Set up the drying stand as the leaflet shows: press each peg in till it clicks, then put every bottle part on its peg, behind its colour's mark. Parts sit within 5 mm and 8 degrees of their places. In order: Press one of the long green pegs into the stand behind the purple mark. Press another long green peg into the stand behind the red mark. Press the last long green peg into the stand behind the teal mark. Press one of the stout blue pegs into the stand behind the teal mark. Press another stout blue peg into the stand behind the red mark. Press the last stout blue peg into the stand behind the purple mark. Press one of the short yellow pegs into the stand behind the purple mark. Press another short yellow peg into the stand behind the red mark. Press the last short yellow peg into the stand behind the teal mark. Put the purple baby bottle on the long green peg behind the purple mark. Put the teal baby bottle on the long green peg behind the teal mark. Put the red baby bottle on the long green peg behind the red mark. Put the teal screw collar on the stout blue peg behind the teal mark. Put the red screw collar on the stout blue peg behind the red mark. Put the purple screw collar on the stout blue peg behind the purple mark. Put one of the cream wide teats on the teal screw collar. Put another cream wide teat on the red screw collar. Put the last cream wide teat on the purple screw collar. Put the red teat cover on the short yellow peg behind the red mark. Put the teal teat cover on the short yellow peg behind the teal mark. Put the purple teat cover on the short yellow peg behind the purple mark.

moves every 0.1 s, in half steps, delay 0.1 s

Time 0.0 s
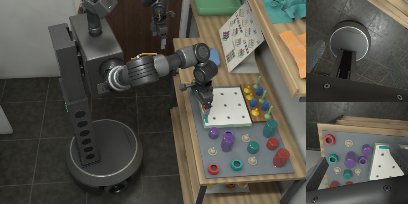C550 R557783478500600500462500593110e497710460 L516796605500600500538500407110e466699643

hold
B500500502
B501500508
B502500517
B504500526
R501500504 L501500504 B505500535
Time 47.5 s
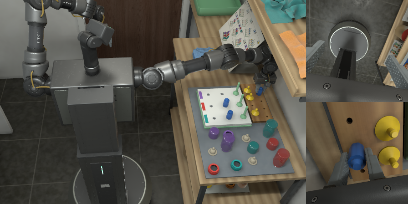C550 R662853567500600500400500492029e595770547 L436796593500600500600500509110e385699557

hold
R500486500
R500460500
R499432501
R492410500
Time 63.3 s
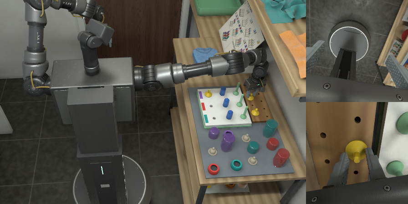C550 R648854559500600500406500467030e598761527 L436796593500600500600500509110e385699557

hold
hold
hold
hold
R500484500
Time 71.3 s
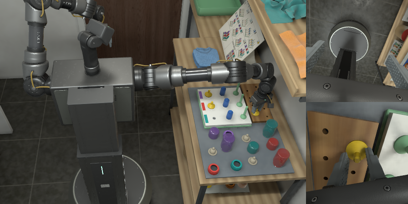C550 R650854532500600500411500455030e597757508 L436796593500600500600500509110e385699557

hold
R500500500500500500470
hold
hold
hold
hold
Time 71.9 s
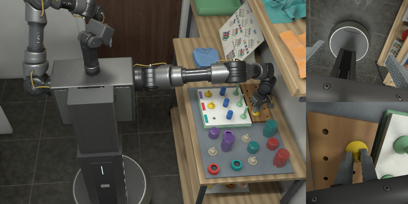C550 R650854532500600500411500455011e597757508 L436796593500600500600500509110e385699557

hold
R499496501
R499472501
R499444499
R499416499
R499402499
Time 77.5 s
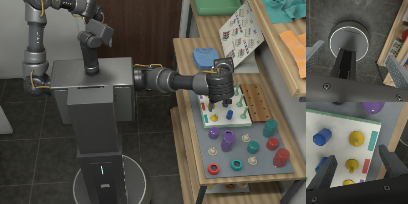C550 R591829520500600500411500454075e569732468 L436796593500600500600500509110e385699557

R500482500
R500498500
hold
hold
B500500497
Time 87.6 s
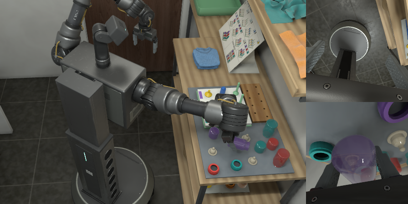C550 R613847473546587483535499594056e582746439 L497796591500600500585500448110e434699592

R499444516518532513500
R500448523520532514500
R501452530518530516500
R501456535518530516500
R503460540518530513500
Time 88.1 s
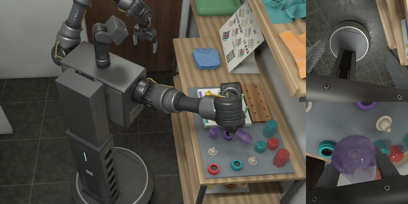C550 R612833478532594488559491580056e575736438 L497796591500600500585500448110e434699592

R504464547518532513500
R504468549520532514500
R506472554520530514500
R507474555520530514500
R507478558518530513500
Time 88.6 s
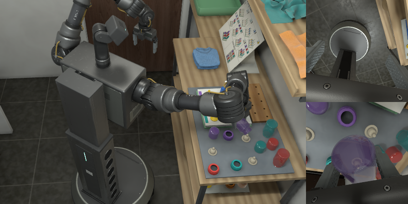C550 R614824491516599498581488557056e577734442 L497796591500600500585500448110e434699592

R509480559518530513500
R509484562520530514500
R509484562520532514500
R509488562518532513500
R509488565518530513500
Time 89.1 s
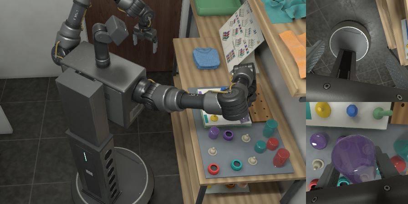C550 R615819505506599510594491533056e581737446 L497796591500600500585500448110e434699592

R509490565520530514500
R510492564520532514500
R511494562520530508500
R514496562520530497500
R516496561521530490500
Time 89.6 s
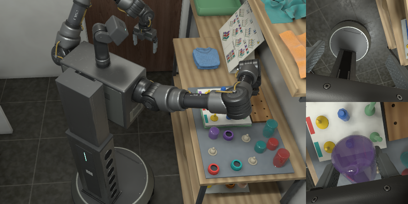C550 R618817522499597525600499505056e587741451 L497796591500600500585500448110e434699592

R516496558521532487500
R516496558521532487500
R514496557521532487500
R514498554521530487500
R514498551521530487500
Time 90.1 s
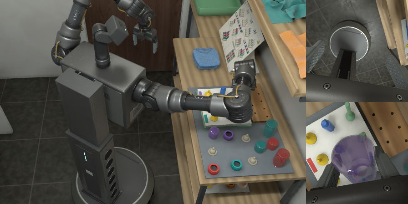C550 R622816538520589541596491473056e590748451 L497796591500600500585500448110e434699592

R514500548521530487500
R514500548520532486500
R514500545518532487500
R514500542520530489500
R513500541521530487500
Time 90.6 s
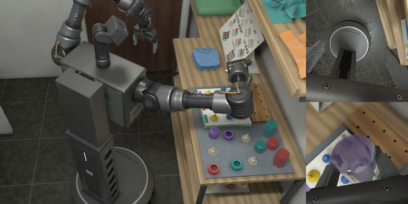C550 R626817549540579547585488449056e592747457 L497796591500600500585500448110e434699592

R514500540521530487500
R513500538520532486500
R513500535518532487500
R510500535520530489500
R511500534520530489500
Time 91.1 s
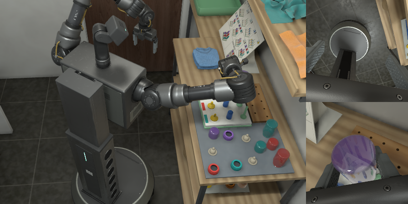C550 R630817559561565546566491425056e594740473 L497796591500600500585500448110e434699592

R511502531521532487500
R511502531520532486500
R507502527516524490500
hold
hold
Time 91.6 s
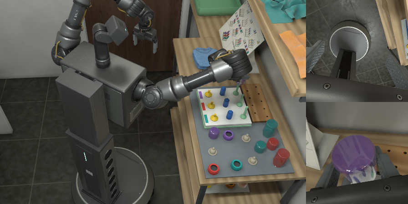C550 R632817567577551538544499410056e592734500 L497796591500600500585500448110e434699592

hold
hold
hold
hold
hold
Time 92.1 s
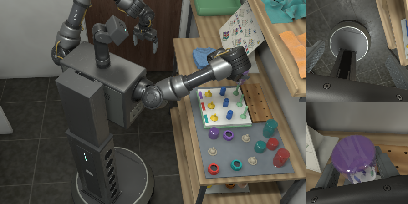C550 R632817567578550537543500410056e592734501 L497796591500600500585500448110e434699592

R499500501
hold
hold
hold
R501516501
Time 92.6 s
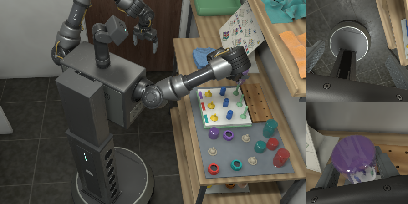C550 R632818568578550537543500410056e592734502 L497796591500600500585500448110e434699592

R501536501
R501560501
R500576500
R500578500
R499572501
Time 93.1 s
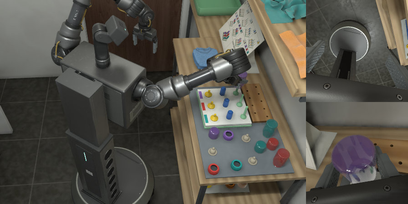C550 R633829568578550537543500410056e595741507 L497796591500600500585500448110e434699592

R497556500
R499540499
R499520499
hold
R500502500500500500500
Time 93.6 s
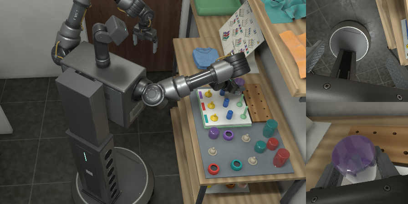C550 R633841568578550537543500410056e597750511 L497796591500600500585500448110e434699592

R500502500
hold
R500502500500500500520
hold
hold
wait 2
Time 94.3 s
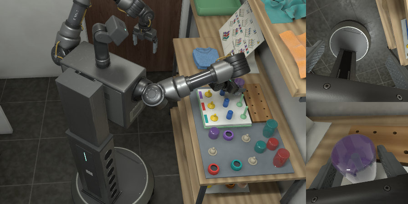C550 R633842568578550537543500410076e597750511 L497796591500600500585500448110e434699592

hold
R492486497
R479466490
R470440487
R469420486
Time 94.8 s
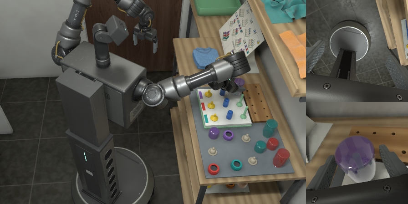C550 R630838567578550538543500410076e597748511 L497796591500600500585500448110e434699592

R480420483496502507500e486448452
R497438475490502518500
R513460462486500525500
R524470450486498528500
R531478441486500528500
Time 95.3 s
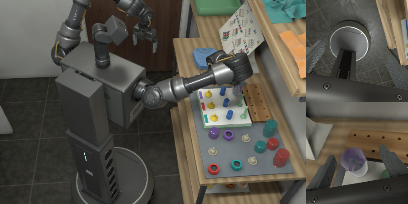C550 R629821558569564533543499410076e594737489 L497796591500600500585500448110e434699592

R538482433487500530500
R544488425486500531500
R548494418486500531500
R551502412486500528500
R554508409486500528500
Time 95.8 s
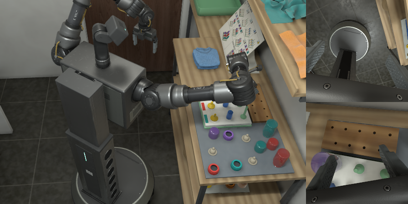C550 R641819539549584524544500410076e594744465 L497796591500600500585500448110e434699592

R554512409486500528500
R555514408484500530500e503514489
R551522409483500528500
R547528414484500527500
R541534419484500527500
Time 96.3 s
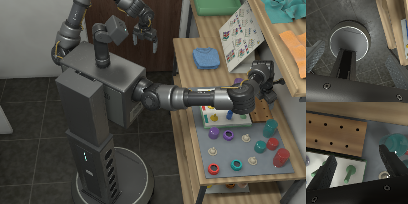C550 R653823518528595514544500410076e594747462 L497796591500600500585500448110e434699592

R535536425484500530500
R525542435484500530500
R516548445486500528500
R507540462489498520500
R501520482493498510500
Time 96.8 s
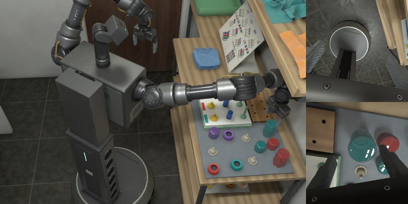C550 R660834501503600502545500411076e598749478 L497796591500600500585500448110e434699592

R499502496
hold
hold
R500500500
hold
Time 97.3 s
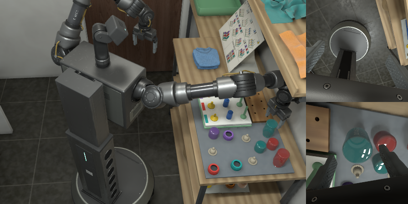C550 R660835500500600500546499411076e599750482 L497796591500600500585500448110e435699592

R501502499
R500500497
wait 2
R500500500
hold
R500504500
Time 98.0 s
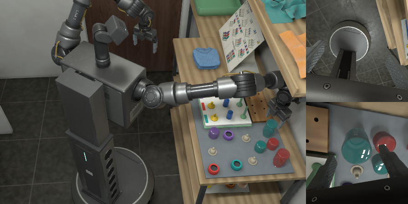C550 R660835499500600500546500411076e600750482 L497796591500600500585500448110e435699592

R501524501
R501546501
R500554500
R500546500
R500528500
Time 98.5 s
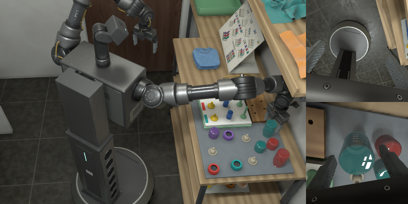C550 R660844499500600499545499411076e601754482 L497796591500600500585500448110e434699592

hold
hold
hold
hold
hold
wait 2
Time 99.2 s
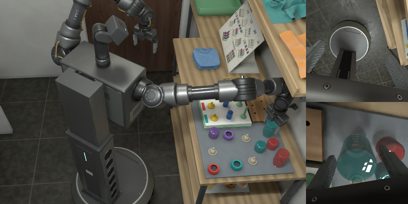C550 R660846499500600500546499411076e601756482 L497796591500600500585500448110e435699592

hold
R500498500500500500475
hold
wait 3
R497500500500500500493
R497484500500500500504
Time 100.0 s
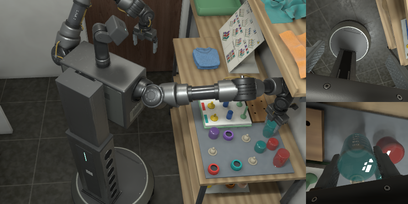C550 R661846499500600500546500411057e601756482 L497796591500600500585500448110e435699592

R496456501
R486426511
R469410525
R453406538500500500500
R439412550
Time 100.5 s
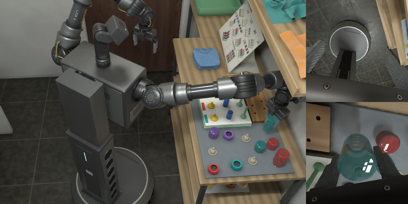C550 R658834502501600500545500411057e599748480 L497796591500600500585500448110e435699592

R431422555
R427428559e465434499
R427440559e467440504
R428452558e469446509
R439478550e479464507
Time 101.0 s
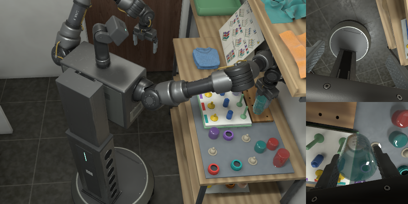C550 R639813517501600500545499411057e589730478 L497796591500600500585500448110e434699592

R459516533
R479532518
R493524507
hold
hold
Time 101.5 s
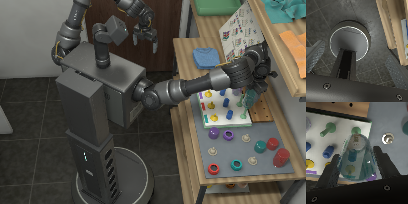C550 R632815523500600500545500411057e589729478 L497796591500600500585500448110e434699592

hold
hold
R501518501
R503538503
R501562501
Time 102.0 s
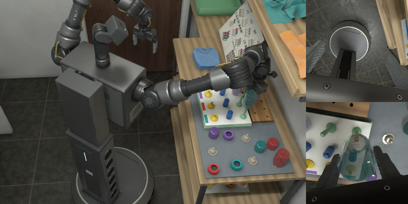C550 R632816523500600500545500411057e589730478 L497796591500600500585500448110e434699592

R501574501
R500578500
R500572500
R497558500
R497538500
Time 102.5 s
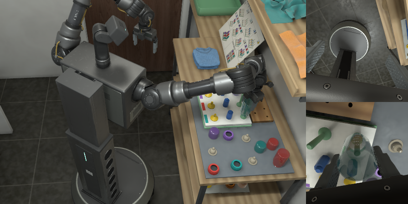C550 R632836523500600500545500411057e595741479 L497796591500600500585500448110e434699592

R500518500
R500506500
hold
hold
R500500500500500500519
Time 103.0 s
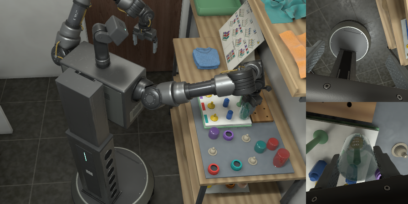C550 R632840523500600500545500411057e596742479 L497796591500600500585500448110e434699592

hold
hold
hold
hold
hold
R499494501
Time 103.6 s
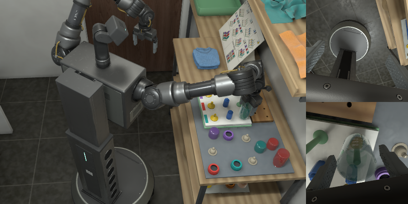C550 R632840523500600500545500411076e596742479 L497796591500600500585500448110e434699592

R500466500
R501436496
R508424475
R520432449
R535460422
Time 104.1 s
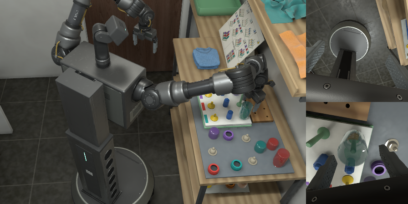C550 R633828520501600500545500411076e593737477 L497796591500600500585500448110e434699592

R547490402
R549510394
R549516391
R548516392
R547516394
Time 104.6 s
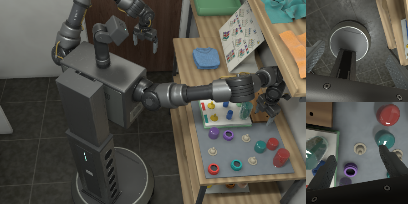C550 R646827492500600501545500411076e591739465 L497796591500600500585500448110e434699592

R548516395
R549518394
R549518394
R548518395
R542522409
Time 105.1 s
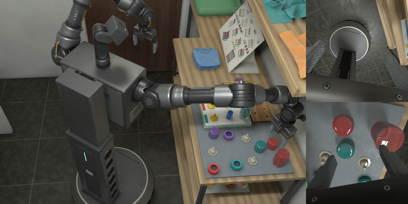C550 R659831465500600500545500411076e595747464 L497796591500600500585500448110e434699592

R532526428500502500500
R518518459
R507508484499500499500
hold
hold
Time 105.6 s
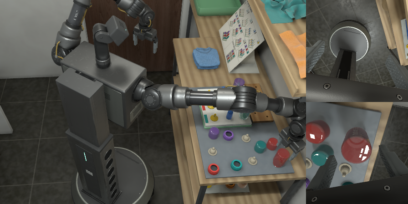C550 R663835455500600500545500411076e597753466 L498796591500600500585500448110e434699592

hold
hold
R503524500
R504548501
R501558501
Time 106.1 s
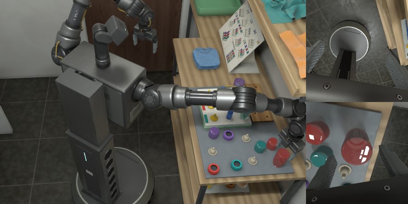C550 R663840455500600500545500411076e598756465 L497796591500600500585500448110e434699592

R501546501
R500526500
hold
R499500501
hold
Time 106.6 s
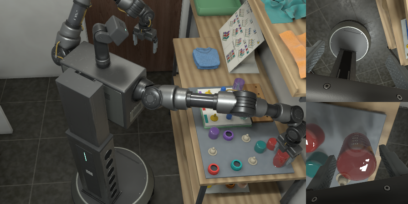C550 R664846455500600500545500411076e599759465 L497796591500600500585500448110e434699592

R500500500
R500500500500500500475
hold
R500498500
hold
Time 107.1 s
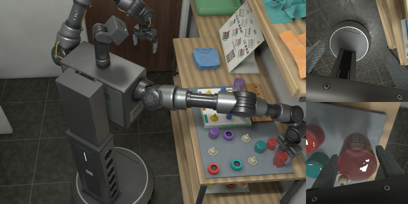C550 R664846455500600500545500411057e599759465 L497796591500600500585500448110e434699592

hold
hold
R500484500500500500493
R499456501500500500504
R496426507
R489408520500498500500e490448516
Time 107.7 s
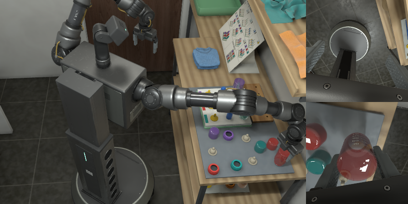C550 R664839456500600500545500411057e598755465 L497796591500600500585500448110e434699592

R482408544500496500500
R470426572500494500500
R465444592499492501500
R461458602500492503500
R459466606501492501500
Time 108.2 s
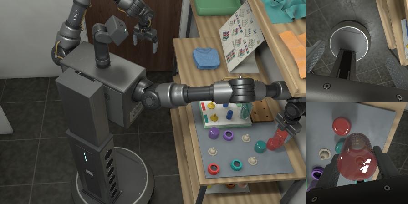C550 R657821474500600500550499413057e592739468 L497796591500600500585500448110e434699592

R458470608501490501500
R459470606501490501500
R459470606501492501500
R459470606500492500500
R459470606500490500500
